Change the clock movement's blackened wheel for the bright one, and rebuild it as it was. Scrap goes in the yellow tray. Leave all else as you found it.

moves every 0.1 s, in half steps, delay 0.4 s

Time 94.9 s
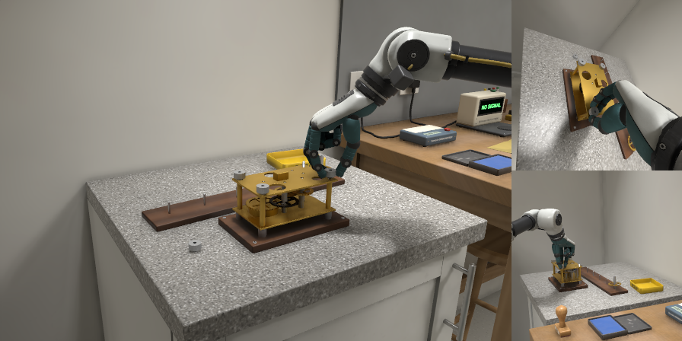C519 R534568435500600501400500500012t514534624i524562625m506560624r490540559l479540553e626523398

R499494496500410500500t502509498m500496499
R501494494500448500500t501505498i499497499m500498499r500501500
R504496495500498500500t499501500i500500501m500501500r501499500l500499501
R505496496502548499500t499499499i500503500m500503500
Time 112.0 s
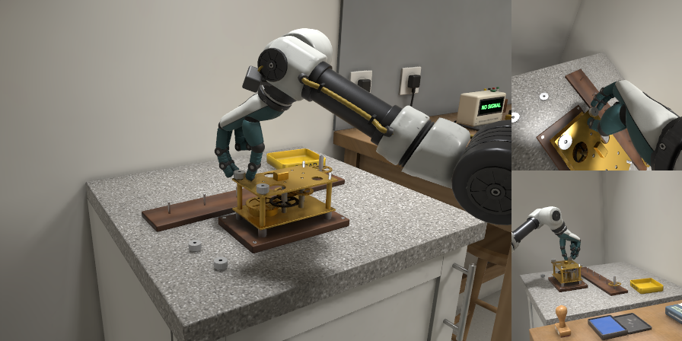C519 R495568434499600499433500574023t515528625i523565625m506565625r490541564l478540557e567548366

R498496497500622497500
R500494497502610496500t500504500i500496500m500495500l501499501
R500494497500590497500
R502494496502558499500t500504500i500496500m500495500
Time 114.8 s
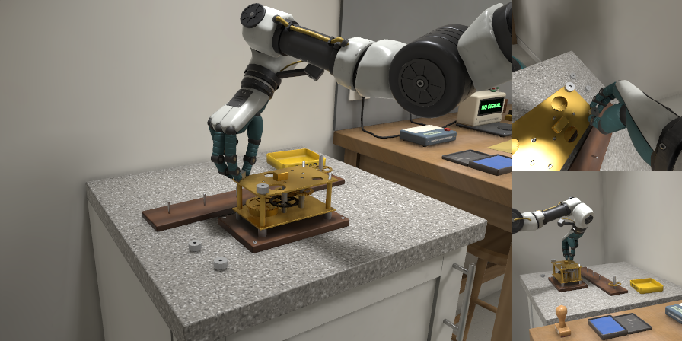C519 R495568435500600500435500424011t516534624i524560625m505559625r490542556l478542551e554516392

R502496496502546499500t500503499i500499499m500499499
R504496495502572499500t500499500i500502500m500502500
R504496495501586502500t501497500i500503500m500503500
R502496496501596502500i500503500
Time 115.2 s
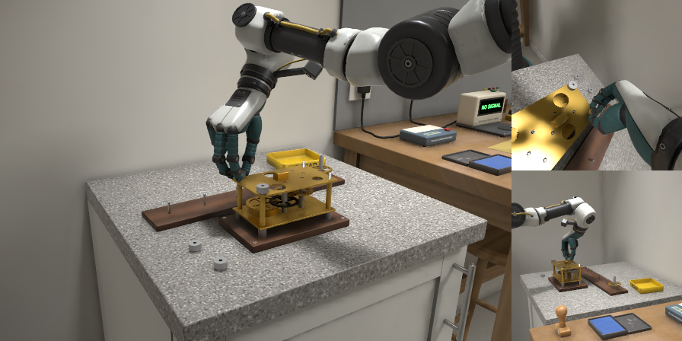C519 R495568435500600499437500422011t516534624i524560625m505559625r490543556l478542551e555517392

R502496496501606502500m500501500
R499496496500614500500t500499500
R499498496498622501500i500499500
R499496496501626502500i500499500
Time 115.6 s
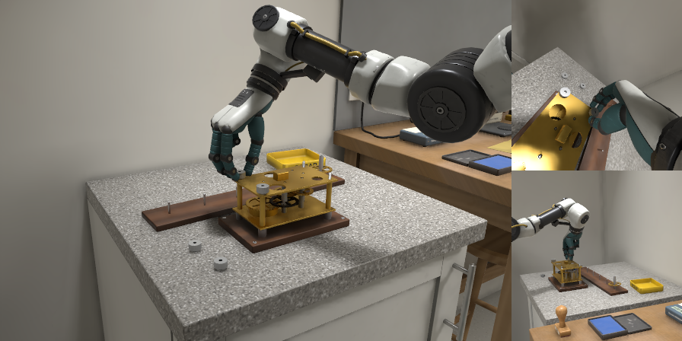C519 R495568434501600500408501460017t515531624i524563625m505562625r490543556l478542551e570534388

R499498496501628502500t500499500i500500501m500501500r500498504l501498502
R499496496502628499500m501502500r500499503l500499502
R500498497500628497500t499499500i499501500r500498507l500499504
R500496497500628497500r500500504l500499503
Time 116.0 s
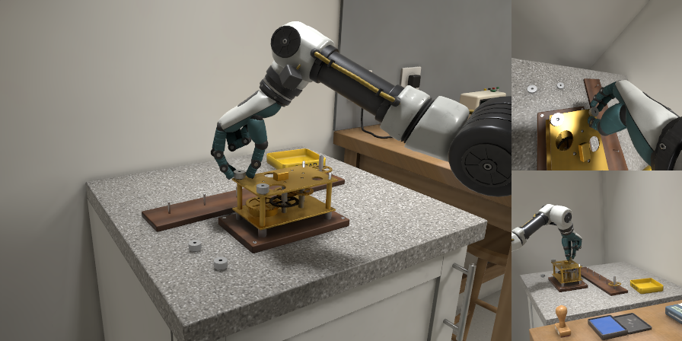C519 R495568434500600499406500533019t516530624i524564625m505563625r490543556l478542551e574545376

R499498496500628497500r500500504l501497504
R499498496500626497500i500501500r500500502l501498503
R498496497500624497500r500500502l501500504
R500494497500618497500t500504500i500497500m500496500r500499503
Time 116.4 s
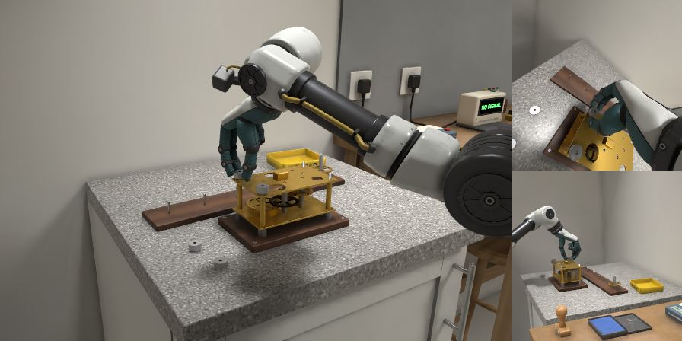C519 R495568434499600499462500592021t515529624i524564625m506565625r490541561l478541554e561546362

R500494497500600497500
R500494497500574497500i500496500m500496500
R500496497500526500500t500498500i500496500m500495500
R503494498500476500500t500501500i500501500m500499500
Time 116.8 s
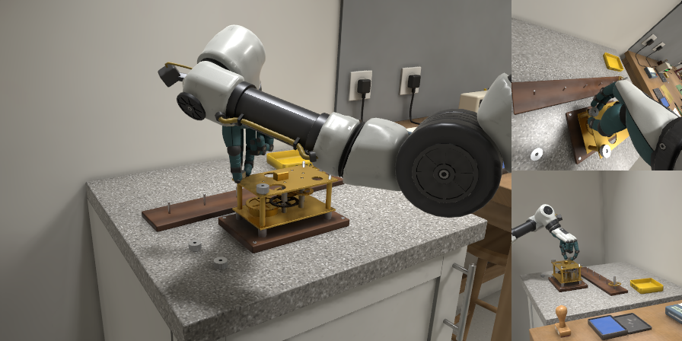C519 R495569434499600500541501591021t515529624i524565625m506565625r490541564l479539559e545534363

R505496496500428500500t501505498i500499499m500498498r500500498l500500499
R502496496500402500500t501510498i499497499m500497498r500500497l500500497
R502498496501384502500t500506499i499498500m500498499
R502496499501376502500i499497499r500500497l500500497
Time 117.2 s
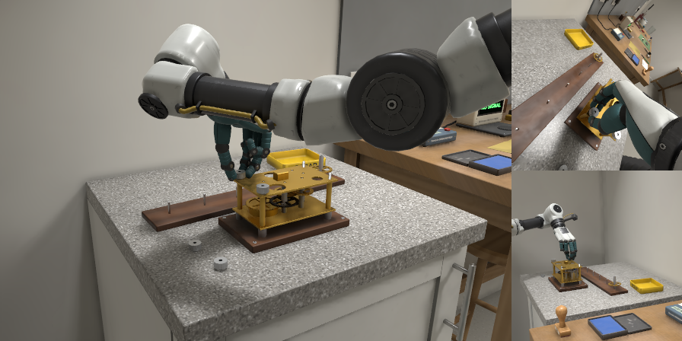C519 R494568434500600500572500570016t515531624i524561625m506561626r490540566l479539560e540527365

R502496499501372502500t499506499i500496499m500497499r500500497
R502496499502374499500t500507498l501501498
R502496499502374499500t500509497i500495498r500500497l501501498
R500496497500372500500i499495498m500496498l500501498
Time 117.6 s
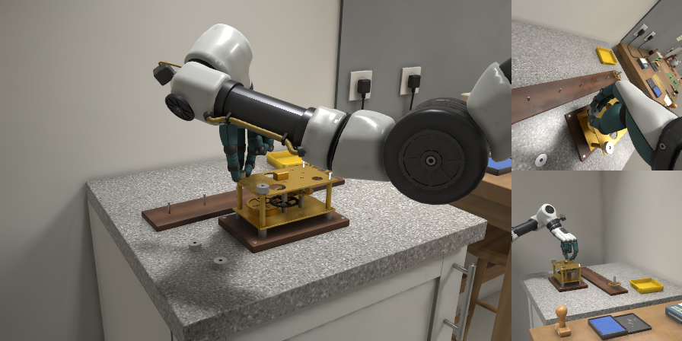C519 R495568434499600499515501599014t516533624i523562625m506561625r490540563l479539557e554543361

R500496497498372501500r500500497l500500498
R500496497498374501500t500510497i499494498m499495498l500500498
R500496497498374501500i499494499r500501498l500501498
R500496497498376501500
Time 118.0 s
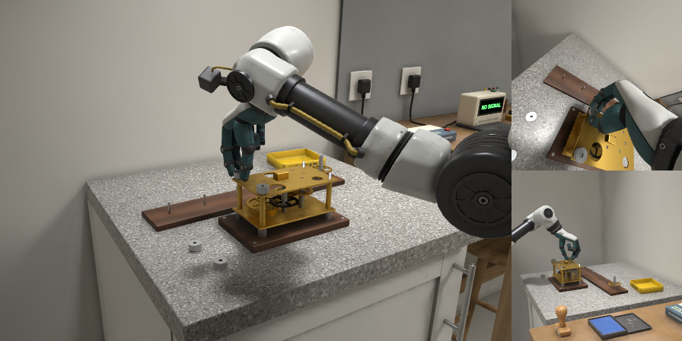C519 R495568434501600500437500578013t516533624i524562625m507560625r490540560l479540554e569547369

R500496497498384501500
R500496497498394501500t499510497m501496499r499501499
R500496497498404501500
R499496496500416500500
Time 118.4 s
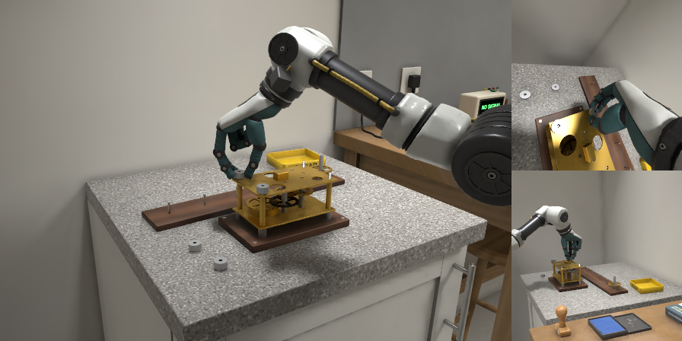C519 R495568434501600500400501506013t515533624i524561625m506560624r491541557l479541552e573539384

R499496496500432500500t500508498m500497499r500501499
R501496494500472500500t500503499i500498499m500499499
R502496496500518500500t500499500i500501500m500501500r500499500
R505496496502558499500t500498500i500503500m500503500r500499500
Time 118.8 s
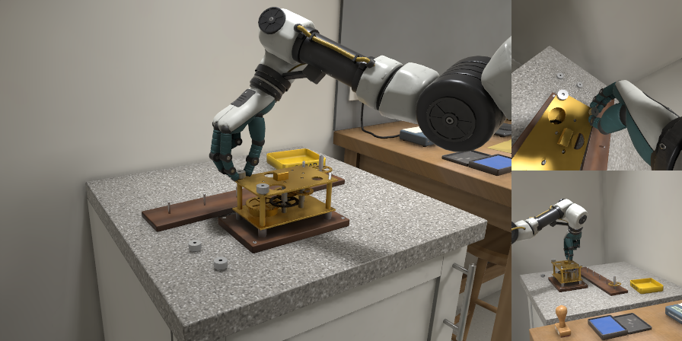C519 R495568435500600500418500442013t515533624i524561625m506560625r490542556l478542551e561524391

R505496496502580499500i500504500m500504500
R504496495501592502500t500499500m500502500
R502496496501604502500
R501496494500614500500
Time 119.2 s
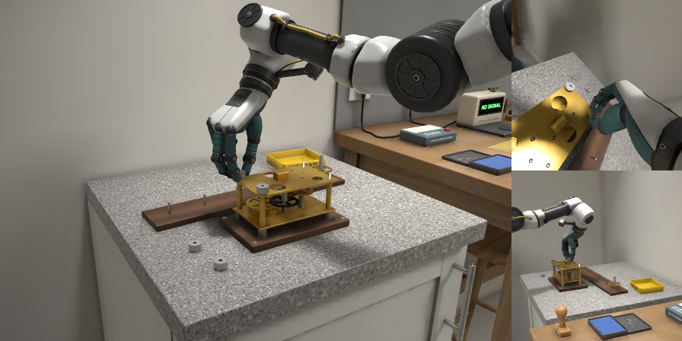C519 R495568435500600499425500433015t515531624i524562625m506560625r490542556l478542551e561525391

R498498494500624500500
R499496496500626500500
R499496496501628502500
R500496497500628500500
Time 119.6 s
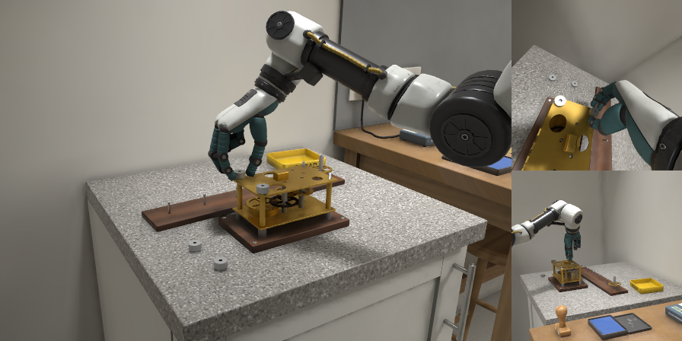C519 R495568434501600500400501499020t515530624i524565625m506564625r490541556l478542551e574540384

R499498496502628499500m500501500r500499502l500499501
R500498497500628497500
R498498497500628497500t500499500l501498503
R498496497500628497500m500501500r500500504l501499505
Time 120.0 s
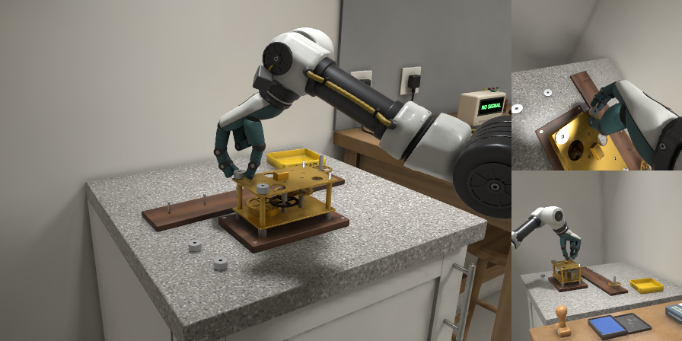C519 R495568434499600499424500566019t515530624i524565625m506563625r490541556l478542551e569548368

R498496497500624497500t500499500
R499496496500618497500t500502500i500499500m500498500r500500507l500499505
R500494497500602497500t500504500i500496500m500496500
R500494497500582497500l500500502
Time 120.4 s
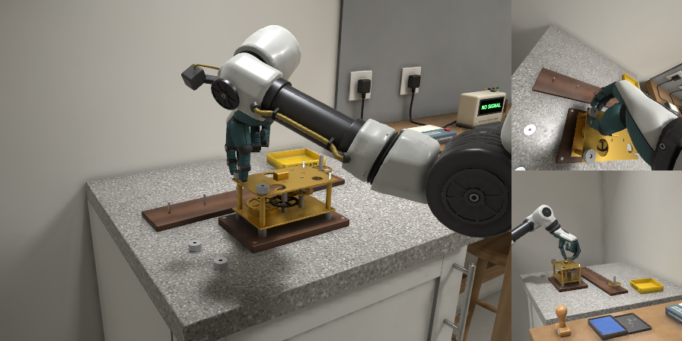C519 R495568434499600499498501600020t515530624i524565625m506564625r490540558l479540553e553542361

R502494496502554499500t500504500i500496500m500496500
R502494496500526500500t501499500i499496500m500501500
Rt501503499i499499500m500499499
Rt502508498i499497499m500497499r500500498l501500498
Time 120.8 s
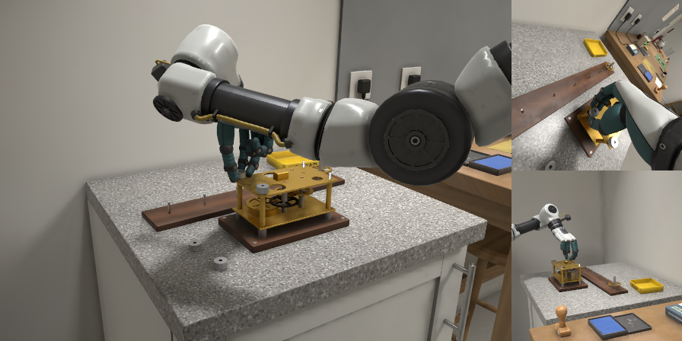C519 R494568434500600500565500576017t515531624i524563625m506562625r490540566l478539559e540527365

Rt501508498i499498499r500500497
R500496497500492500500t501505499m500499500l501500497
R502496499500472500500t500506498m500499499r500500497
R503496498500446500500t501507498i500496499m500498499r500500497l500500498
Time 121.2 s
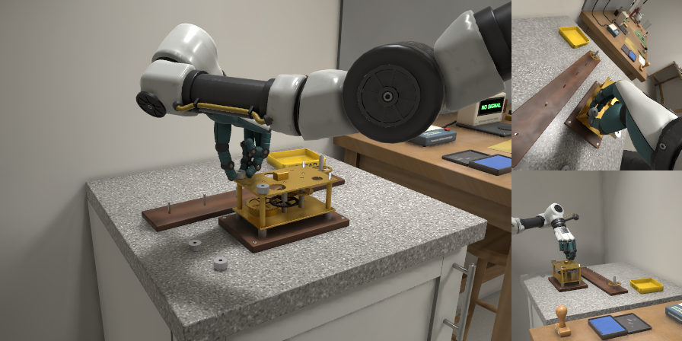C519 R495568434500600500578500563015t515532624i524562626m506562625r490540566l478539559e538523367

R503496498500416500500r500500497l500500498
R503496498501396502500t500508498m500497499r500500497l500500498
R503496498501382502500i499495498r500500497l501501498
R502496499501376502500l500501498
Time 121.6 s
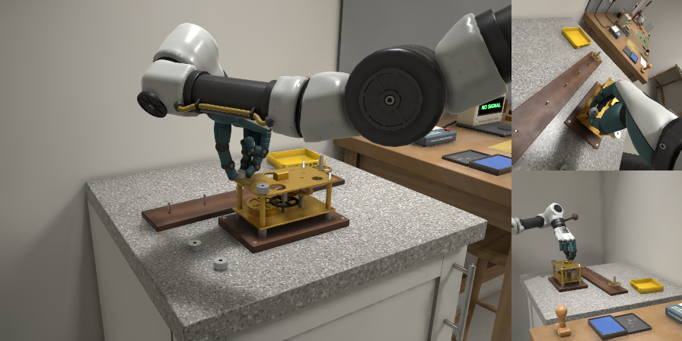C519 R494568434500600500570500571014t515533624i523562626m506561625r490540562l479539556e541528365

R502496499502374499500t500509497i499495498m500497499r500501498l500501498
R502496499502372499500t500510497i499494498m500496499
R500496497501372502500l500501499
R500496497500372503500r499501499l500501499
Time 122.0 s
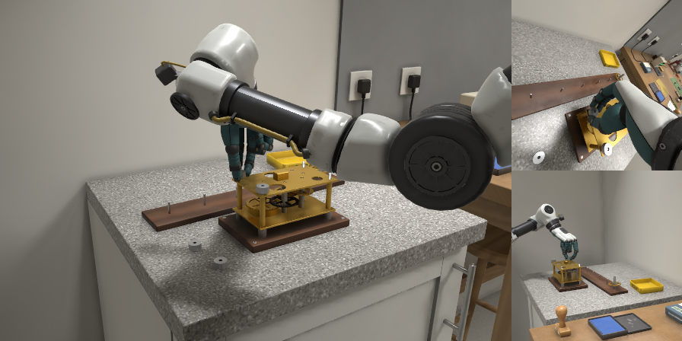C519 R495568434499600499510501600013t515533624i524562625m506560625r490540559l479540553e555543361

R500496497498372501500
R500496497498372501500
R499496496497372500500t499509497r500501499
R499496496497376500500
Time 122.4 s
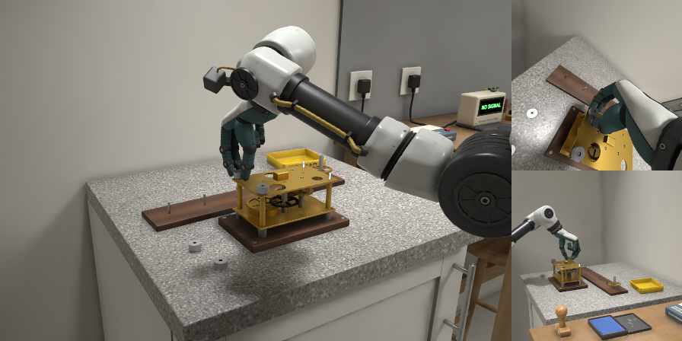C519 R495568434500600500433500574013t515534624i524562625m506560625r490541557l478541552e570547370

R499496496498386501500
R500496497498396501500
R500496497498406501500
R500496497500420500500
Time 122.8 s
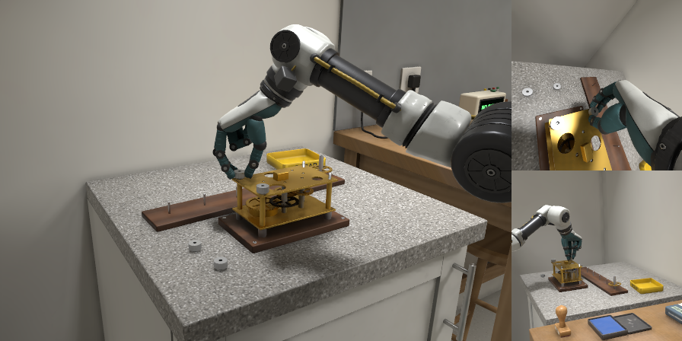C519 R495568435501600500400501501013t514534624i524561625m506560625r490542556l478542551e573538385

R501494494500442500500t501507498i499497499m500497499
R502496496500486500500t500502500i500499500m500499500
R502496496500530500500t500499500i500501500m500502500
R505496496500566500500t500498500i500503500m500504500
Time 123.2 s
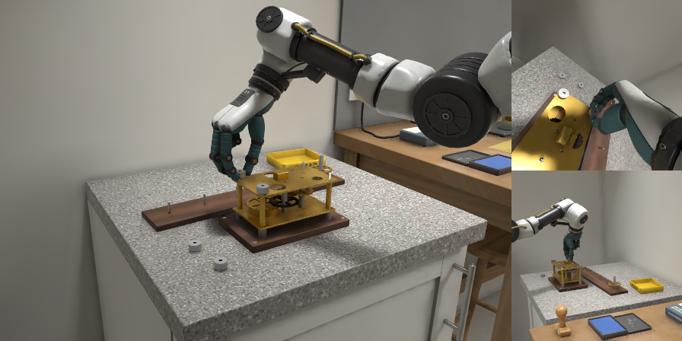C519 R495568435500600500421500439013t514533624i524561625m506560625r490542556l478542551e559523391

R504496495500586500500
R504496495500596500500
R501496494501606502500
R499496496501616502500
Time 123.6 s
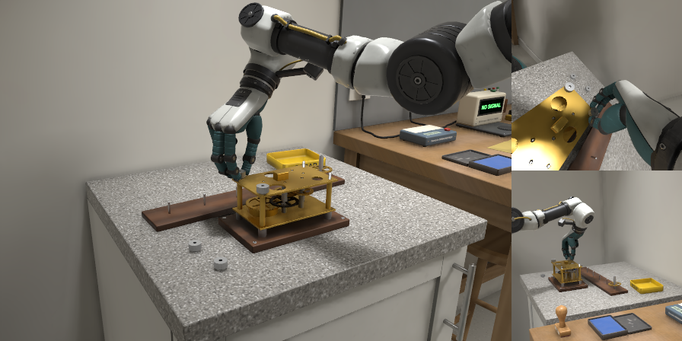C519 R495568435500600500423500436016t514531624i524562625m506561625r490542556l478542551e562526391

R499496496500624500500i500499500
R499496496500628500500
R499496496502628499500t500499500i500500501m500501500r500499502l500499501
R499496496502628499500i500501500r500498503l500499504
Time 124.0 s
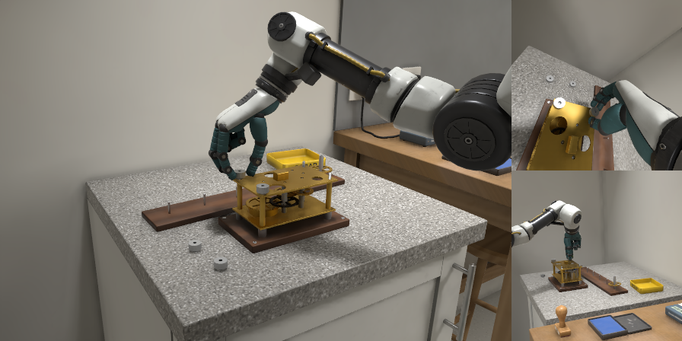C519 R495568434500600500400500495019t514530624i524564625m506564625r490542556l478542551e575541383

R500498497502628499500t501499500r500499506l500499503
R500498497500628497500t501499500r500499505l501498503
R498496497500628497500r500500503l501499504
R498496497500628497500r500500502l501499504
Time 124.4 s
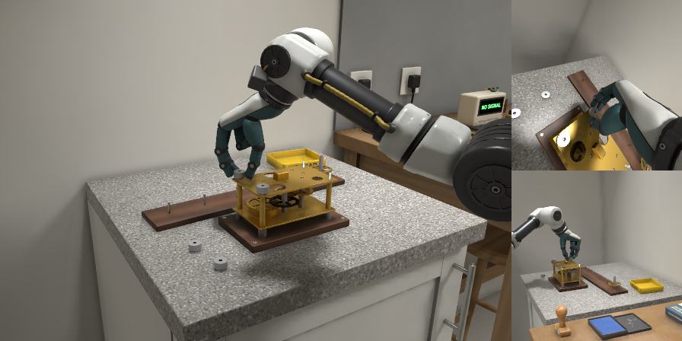C519 R495568434499600499429500570020t514530624i524564625m506564625r490542557l478541552e568548367

R498496497500624497500r500500502l500500503
R500496497500616497500t500504500i500496500m500496500r500500503l500500502
R500494497502596499500
R502494496502572499500t500504500m500496500
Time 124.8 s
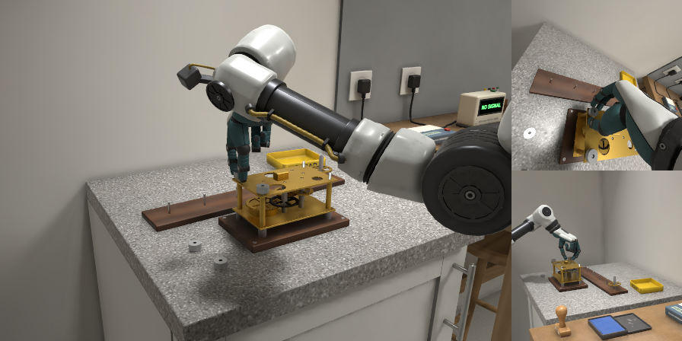C519 R495568434499600499504501600021t515529624i524565625m506565625r490540563l479539557e552541361

R502494496500522500500t500499500i499496500m500495500
R502494496500472500500t501502500i499499500m500499500
R503496498500424500500t501506498i499497499m500498498r500500499l500500499
R502496496500398500500t501512497i499496499m500497498r500500497l501500497
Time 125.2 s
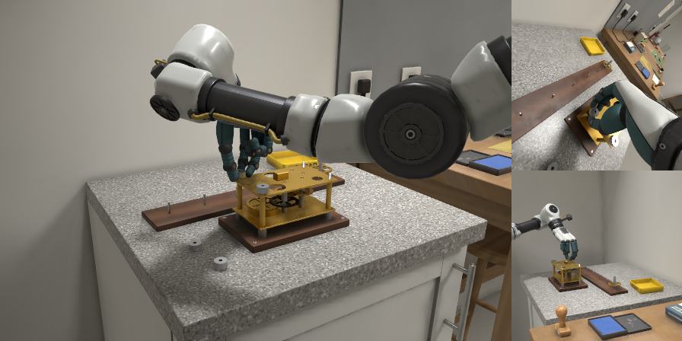C519 R494568434500600500568500573016t514531624i524561625m507562625r490540566l479539559e539526365

R502496496500384500500i499495498m499496498
R503496498500376500500i499494498m499495498r500500497l501501497
R502496499500372500500i499493498r500500497l501501497
R502496499501372502500t499509497
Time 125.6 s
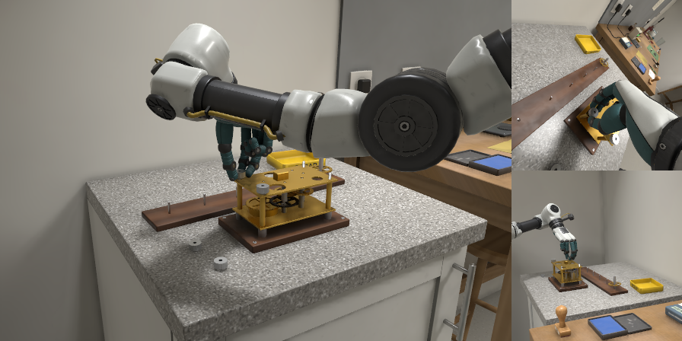C519 R495568434500600500550500587014t515532624i524561625m507561625r490540565l478539559e546536362

R502496499501374502500r500500497l500500498
R502496499501372502500
R500496497500372500500r500501497l500500498
R500496497498372501500
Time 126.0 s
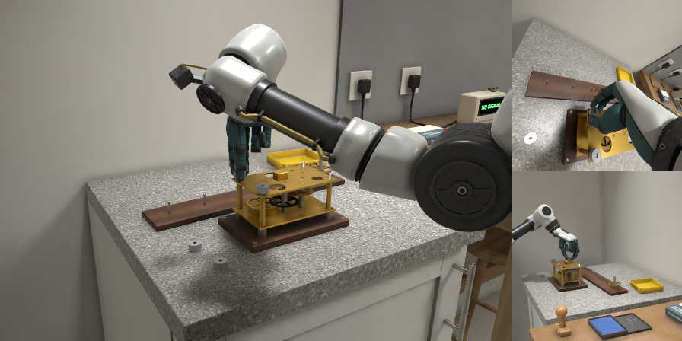C519 R495568434500600499472501596013t516533624i524561625m506560625r490540561l479540555e562547363

R500496497498374501500
R500496497498376501500t499509497i499494498r499501499l500501499
R500494497498384501500
R500494497497394500500
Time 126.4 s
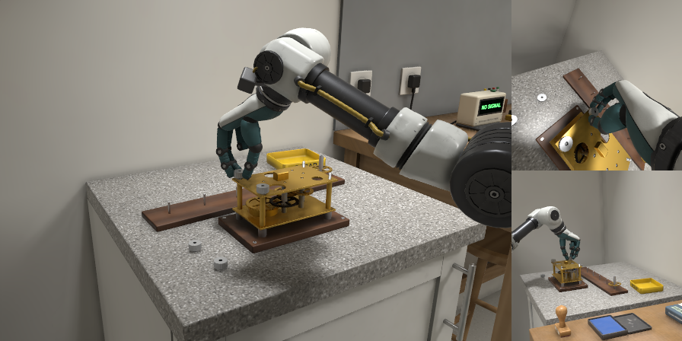C519 R495568434501600501410500544012t515533624i524561625m506560625r490541558l479540553e574545377

R502496499497404500500m501496499r500501499l500501499
R500496497498418501500
R500494497500432500500
R502494496500456500500
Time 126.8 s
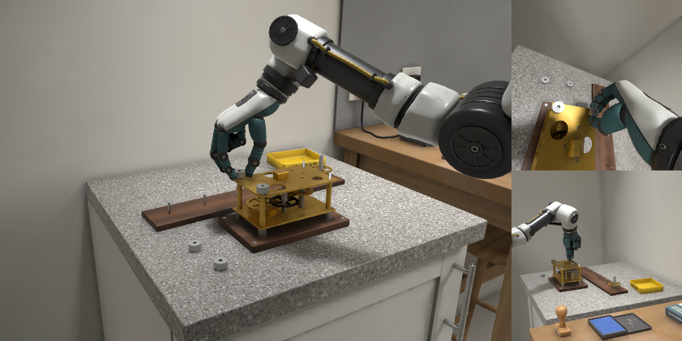C519 R495568434500600500405500468013t514533624i524560625m506560625r490542557l478541552e568532389

hold
hold
hold
hold
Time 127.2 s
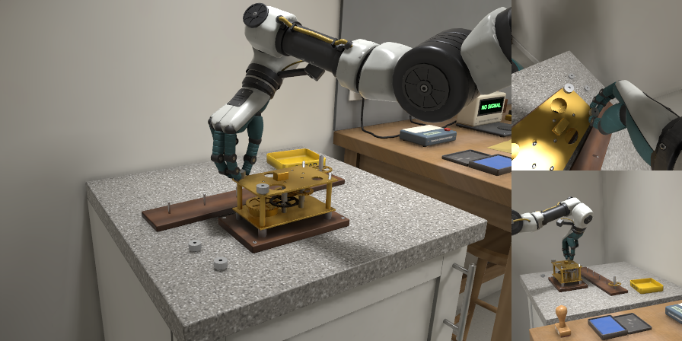C519 R495568435500600499433500426013t514533624i524560625m507560625r490542556l478542551e555517392

hold
hold
R504494495
hold
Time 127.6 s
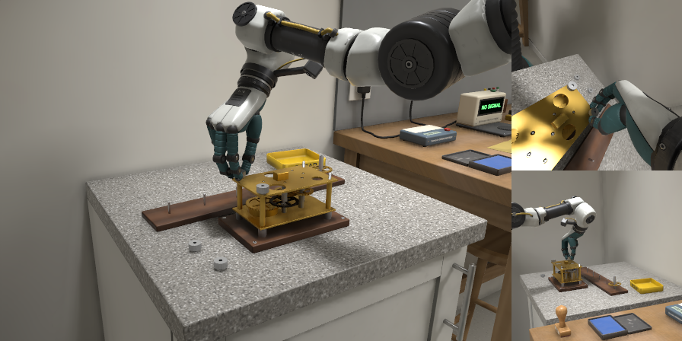C519 R495568435500600499437500423013t514533624i524560625m507560625r490542556l478542551e554516392

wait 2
R502496496500522500500t500505499i499497499m500497499
R502496496500548500500t500501500i500499500m500499500
R505496496503572500500t500498500i500502500m500502500
R504494495501584502500t500497500i500503500m500503500
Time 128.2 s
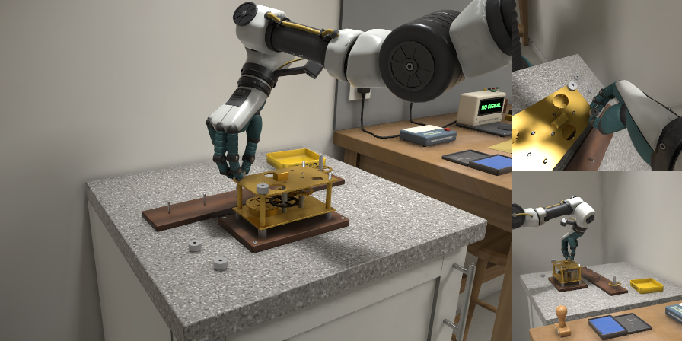C519 R495568435500600499437500423013t514533624i524560625m507561625r490542556l478542551e554516392

R504496495500596500500i500503500
R501496494500606500500t500499500
R499498496500618500500
R499498496501622502500m500499499
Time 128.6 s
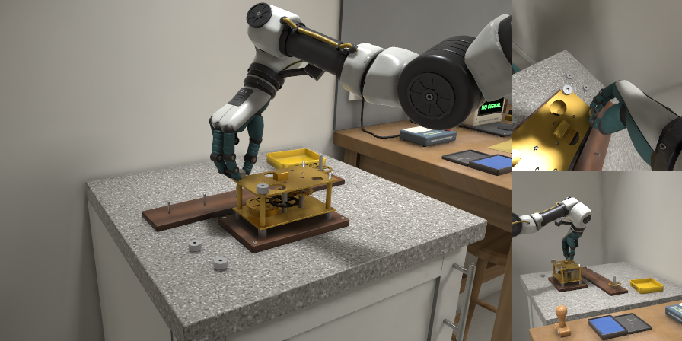C519 R495568434501600500415501447016t513531624i524562625m507563626r490542556l478542551e567531389

R499496496501626502500
R499496496500626500500
R499496496500628500500
R499498496499630498500
